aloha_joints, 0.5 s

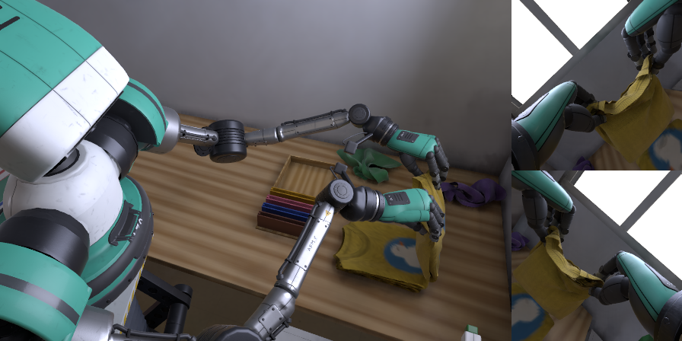R joints 61 -3 -64 72 -14 -66 64, 642 122 1069, 59 0 -81, 81 9 58, 1, tips 14 35 125, 21 51 126, 7 51 127, -12 47 122, -28 49 109. L joints 44 33 -17 72 80 -46 -47, 689 252 1070, 52 -28 -81, -64 50 -58, 1, tips 18 -37 126, 22 -55 127, 2 -51 126, -13 -47 122, -27 -49 109. Torso joints 333. Base. Camera 351 -428 1680, -7 76 -65, 100 6 -3
[0.777, 0.578, -0.289, 1.257, 1.388, -0.800, -0.814, 0.01, 0.018, -0.037, 0.126, 0.022, -0.055, 0.127, 0.002, -0.051, 0.126, -0.013, -0.047, 0.122, -0.027, -0.049, 0.109, 1.065, -0.048, -1.120, 1.259, -0.242, -1.154, 1.120, 0.01, 0.014, 0.035, 0.125, 0.021, 0.051, 0.126, 0.007, 0.051, 0.127, -0.012, 0.047, 0.122, -0.028, 0.049, 0.109, 0.333, 0.000, 0.000, 0.000]

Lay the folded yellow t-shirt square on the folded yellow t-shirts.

[0.784, 0.559, -0.294, 1.226, 1.392, -0.790, -0.841, 0.00, 0.020, -0.076, 0.105, 0.019, -0.032, 0.116, 0.005, -0.039, 0.120, -0.013, -0.047, 0.122, -0.027, -0.049, 0.109, 1.102, -0.026, -1.180, 1.238, -0.206, -1.139, 1.175, 0.00, 0.019, 0.073, 0.107, 0.019, 0.031, 0.116, 0.005, 0.037, 0.120, -0.012, 0.047, 0.122, -0.028, 0.049, 0.109, 0.334, 0.000, 0.000, -0.001]
